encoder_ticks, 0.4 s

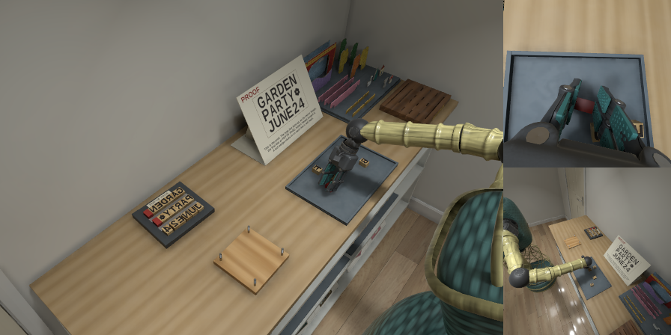R joints 111 82 49 95 -63 -62 -77, 643 -582 46, 8 42 -91, 98 -20 -1, 31. Torso joints 699. Base. Camera 124 343 1149, 50 -50 -71, -70 -71 1
3313,2976,2608,3129,1334,1338,1177,31,699,0,0,2048

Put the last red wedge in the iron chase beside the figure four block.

3322,2979,2610,3135,1330,1330,1185,23,698,0,0,2048
